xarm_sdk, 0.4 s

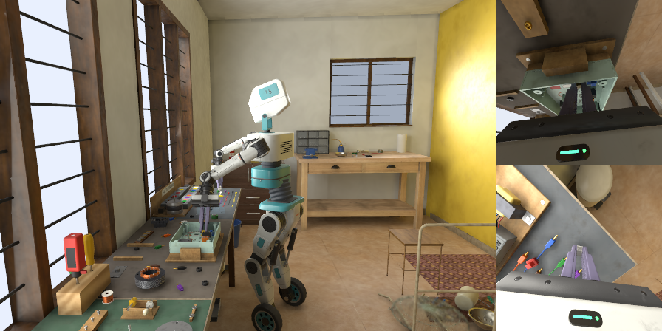R 553 -118 28, 0 0 -100, -42 -91 0, 13. L -7 753 55, -29 51 -81, -87 -50 0, 11. Base. Camera -953 1868 576, 52 -84 -15, -85 -53 -2
right.set_servo_cartesian([553.1, -118.0, 27.9, 179.9, 0.0, -25.0])
right.set_gripper_position(84)
left.set_servo_cartesian([-7.3, 753.0, 54.8, -179.9, 36.1, -60.0])
left.set_gripper_position(71)
base.move(0.0, 0.0, 0.0)

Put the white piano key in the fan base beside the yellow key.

right.set_servo_cartesian([553.2, -118.0, 26.9, 179.9, 0.0, -25.0])
right.set_gripper_position(0)
left.set_servo_cartesian([-7.3, 752.9, 53.8, -179.9, 36.1, -60.0])
left.set_gripper_position(170)
base.move(-0.1, 0.0, 0.0)
